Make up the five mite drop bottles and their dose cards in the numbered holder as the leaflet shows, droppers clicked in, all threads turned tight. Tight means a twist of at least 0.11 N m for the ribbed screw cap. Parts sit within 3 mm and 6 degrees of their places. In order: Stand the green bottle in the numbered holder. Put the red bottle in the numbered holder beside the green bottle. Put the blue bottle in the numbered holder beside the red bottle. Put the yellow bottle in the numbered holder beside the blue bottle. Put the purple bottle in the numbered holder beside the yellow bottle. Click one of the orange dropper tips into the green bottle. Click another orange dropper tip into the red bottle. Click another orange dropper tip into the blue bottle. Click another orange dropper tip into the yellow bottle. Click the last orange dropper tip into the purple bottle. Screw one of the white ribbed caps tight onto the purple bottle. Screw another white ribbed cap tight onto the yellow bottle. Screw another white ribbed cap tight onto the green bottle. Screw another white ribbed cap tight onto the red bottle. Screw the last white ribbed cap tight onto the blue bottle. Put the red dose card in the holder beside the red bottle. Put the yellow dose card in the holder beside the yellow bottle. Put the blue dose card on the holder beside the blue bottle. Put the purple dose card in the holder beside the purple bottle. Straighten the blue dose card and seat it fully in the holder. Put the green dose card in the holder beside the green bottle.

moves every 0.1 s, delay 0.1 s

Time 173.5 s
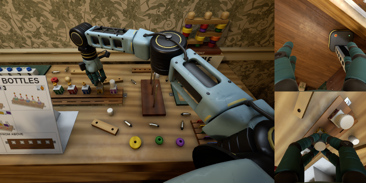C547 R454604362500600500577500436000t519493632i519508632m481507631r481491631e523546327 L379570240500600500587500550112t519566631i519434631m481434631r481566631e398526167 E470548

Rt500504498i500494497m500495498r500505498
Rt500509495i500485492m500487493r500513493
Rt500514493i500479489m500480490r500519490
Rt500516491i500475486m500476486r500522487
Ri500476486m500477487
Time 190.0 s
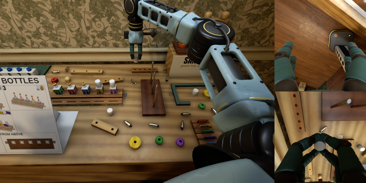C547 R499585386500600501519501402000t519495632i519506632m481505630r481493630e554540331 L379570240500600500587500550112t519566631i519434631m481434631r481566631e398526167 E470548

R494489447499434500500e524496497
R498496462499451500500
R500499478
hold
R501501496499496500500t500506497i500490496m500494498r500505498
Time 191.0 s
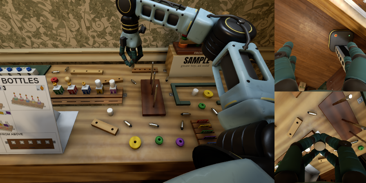C547 R496581369500600500579500438000t519494631i519506631m481505631r481492630e559539331 L379570240500600500587500550112t519566631i519434631m481434631r481566631e396526167 E470548

B522533525
B527542531
R494500499 B528544533
B525539529
B518528521
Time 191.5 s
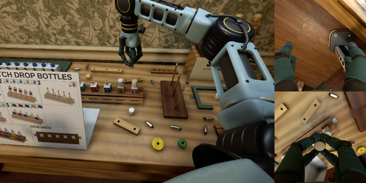C547 R496581369500600499578499438000t519495631i519507631m481505630r481492630e559539331 L379571241501600500587499550112t519566631i519434631m481434631r481566631e397526166 E470548

B509514511
B507509508
B514516514
B524528524
B531537531
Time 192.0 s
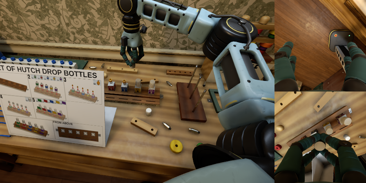C547 R495581370498600499578501438000t519495631i519507631m481505630r481492630e553539332 L378568241499600500587501550112t519566631i519434631m481434631r481566631e391526167 E470548

B533540533
B531536530
B523526523
B511513512
hold
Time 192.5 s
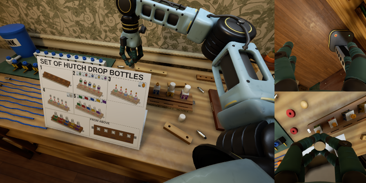C547 R497581369501600499578499438000t519495631i519507631m481505630r481492630e564539330 L380571240501600500587499550112t519566631i519434631m481434631r481566631e400526166 E470548

hold
hold
hold
hold
hold
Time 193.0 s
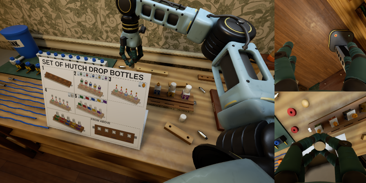C547 R496581370500600499578500438000t519495631i519507631m481505630r481492630e560539331 L379570241500600500587500550112t519566631i519434631m481434631r481566631e397526167 E470548

hold
hold
hold
hold
hold
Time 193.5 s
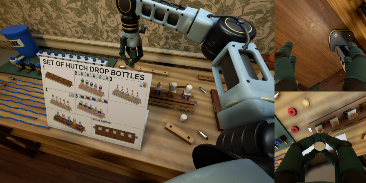C547 R496581370500600499578500438000t519495631i519507631m481505630r481492630e560539331 L379570240500600500587500550112t519566631i519434631m481434631r481566631e397526167 E470548

hold
hold
R502510499
R502522499
R502531498
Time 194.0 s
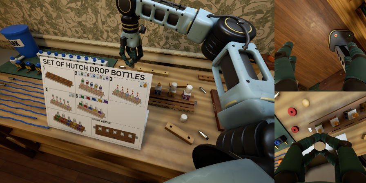C547 R496582370500600499578500438000t519495631i519507631m481505630r481492630e561540331 L379570240500600500587500550112t519566631i519434631m481434631r481566631e397526167 E470548

R502533498501501500500
R502524498
R502514498
hold
hold
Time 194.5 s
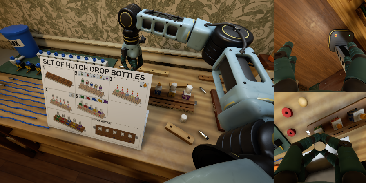C547 R496592369500600500578500437000t519495631i519507631m481505630r481492630e563544331 L379570240500600500587500550112t519566631i519434631m481434631r481566631e397526167 E470548

hold
hold
R498507500500496500500
R496513500500493500500
R495519500
R497520499
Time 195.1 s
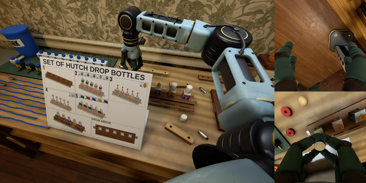C547 R495595369500600500580500441000t519495631i519507631m481505630r481492630e562545331 L379570240500600500587500550112t519566631i519434631m481434631r481566631e397526167 E470548

R499519499500498500500
R501517499
R501513499
R501509499
R501506499
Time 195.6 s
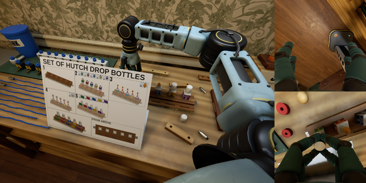C547 R495601369500600500582500443000t519495631i519507631m481505630r481492630e562548332 L379570240500600500587500550112t519566631i519434631m481434631r481566631e397526167 E470548

hold
hold
hold
R502500500500524501500t500508497i500487495m500491496r500509497e500496500
R502500500500547501500t500511494i500482491m500486492r500514493
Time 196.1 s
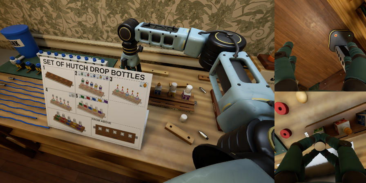C547 R495603369500600500580500440000t519495631i519506631m481505630r481493630e562548332 L379570241500600500587500550112t519566631i519434631m481434631r481566631e397526167 E470548

R502500500500567501500t500512494m500485492r500514493
R502500499500574500500t500513493i500480489m500483491r500516492
R501500499499577500500t500514493i500478488m500481490r500517491e498496500
R501500499499578500500t500515492i500476486m500479488r500519489
R501500500499579500500
